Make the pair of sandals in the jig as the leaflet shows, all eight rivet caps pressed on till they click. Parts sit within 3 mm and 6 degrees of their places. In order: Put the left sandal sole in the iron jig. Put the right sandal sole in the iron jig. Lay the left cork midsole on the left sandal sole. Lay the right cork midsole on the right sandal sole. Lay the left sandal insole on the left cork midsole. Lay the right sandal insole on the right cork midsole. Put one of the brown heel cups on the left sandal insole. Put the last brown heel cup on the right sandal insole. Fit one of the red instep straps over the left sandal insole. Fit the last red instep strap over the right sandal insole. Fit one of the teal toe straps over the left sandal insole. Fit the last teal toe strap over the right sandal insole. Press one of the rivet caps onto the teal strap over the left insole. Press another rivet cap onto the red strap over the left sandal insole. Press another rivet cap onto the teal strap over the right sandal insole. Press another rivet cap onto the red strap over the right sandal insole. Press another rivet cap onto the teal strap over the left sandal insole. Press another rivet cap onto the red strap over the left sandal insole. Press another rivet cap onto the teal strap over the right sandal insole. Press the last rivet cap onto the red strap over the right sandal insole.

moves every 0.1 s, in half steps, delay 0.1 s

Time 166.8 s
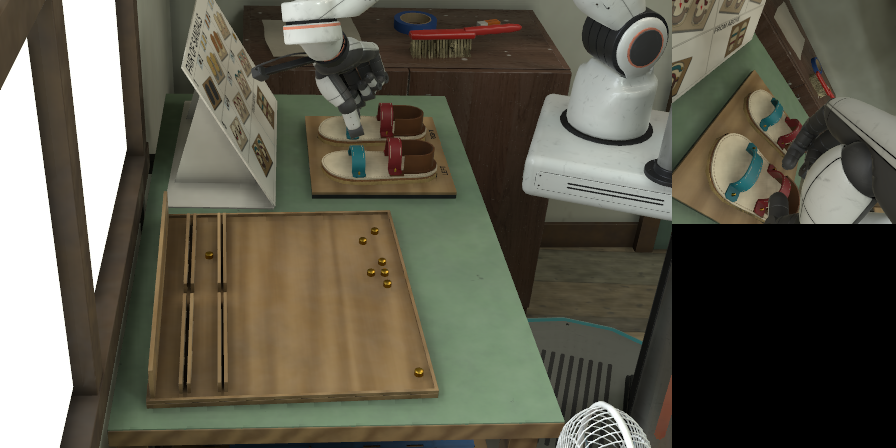C533 R521703640540591500501500600017t523536655i525588657m509562605r486557594l470556585e586599644

R507504446497504506500t500508500
R507504449497504506500t500500499i500497499
R507504446500504506500t500506496i501491495m500500496r500501497l501500497
R507504446500504506500t500502500i500501500m499500500r500501500l501500500
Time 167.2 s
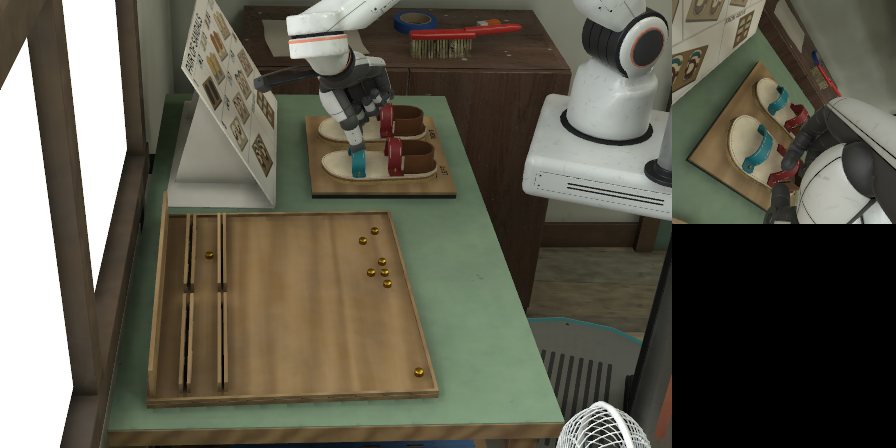C533 R522705627536593499504499600008t524544654i526584656m509562605r486557594l470556585e586601638

R507506446497504506500t500504499i500499499m499500500r500500499l501500500
R509506447497504506500t500501502i499505502m500500503r500500502l500500502
R507504446500504506500
R507504446500504506500m500500501r500500501
